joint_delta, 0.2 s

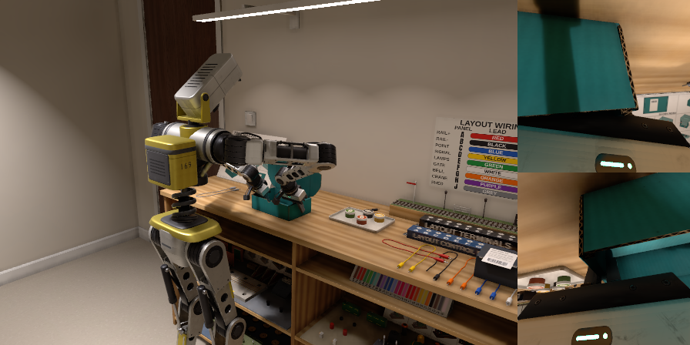R joints 84 42 -117 113 35 -62 96, 470 -169 34, 54 -2 -84, 4 100 0, 9. L joints 70 19 -103 99 28 -83 85, 485 58 25, 62 14 -77, 6 97 23, 27. Torso joints 472. Base. Camera -851 -1157 647, 70 66 -26, 68 -73 -1

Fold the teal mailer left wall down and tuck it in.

R502500501500502500499497 L500501503500500499498498 T497 B500500500
